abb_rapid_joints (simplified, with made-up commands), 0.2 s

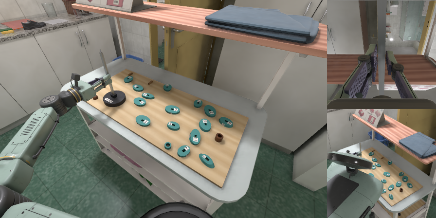R joints -96 84 92 75 2 43 95, 771 427 156, 92 -38 -1, 38 92 0, 17. Torso joints 584. Base. Head 13 44. Camera 236 18 538, 71 16 -69, 22 -97 0
MoveAbsJ [-96.5,83.9,91.9,75.4,2.3,43.3,94.6], v10, fine, tool0;
g_MoveTo 16.5;
Set_torso [583.8];
Set_base [0.0,0.0,0.0];
Set_head [13.0,43.7];

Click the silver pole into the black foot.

g_MoveTo 33.7;
Set_base [0.0,0.1,0.0];
